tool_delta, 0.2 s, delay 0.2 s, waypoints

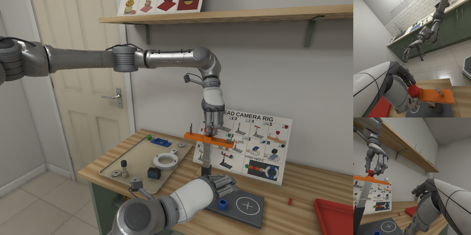R 90 399 419, 49 66 57, 76 -64 10, 104, tips 9 -10 133, 25 112 135, 6 113 135, -11 113 131. L 114 314 650, -1 100 0, -9 0 100, 38, tips 14 -26 134, 25 -78 135, 7 -80 135, -11 -44 71. Base. Camera 624, 0 38 92, 100 1 0

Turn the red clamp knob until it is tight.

R497500500499500499500t500500500i500500500m500500500r500500500 L499498500501500499505t499504500i500498501m500500501r500501500 B500500501
